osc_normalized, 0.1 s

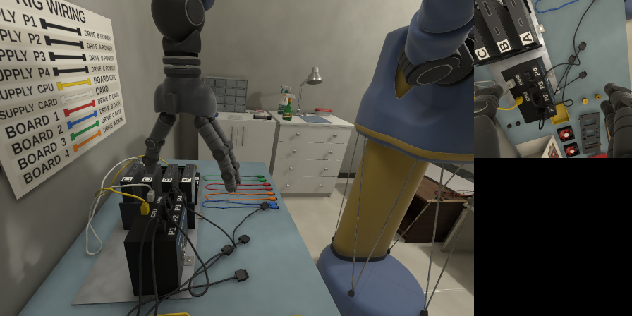R 411 -957 1029, 3 4 -100, 33 94 5, 152, tips 0 -91 177, 15 91 178, -15 90 178. Base. Camera 787 -902 1231, -91 9 -41, 7 100 7

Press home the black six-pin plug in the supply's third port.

[-0.010, 0.033, 0.002, -0.004, -0.003, 0.109, -1.00, 0.000, 0.000, 0.000, 0.000, 0.000, 0.000, 0.000, 0.000, 0.000, 0.000, 0.000, 0.000]
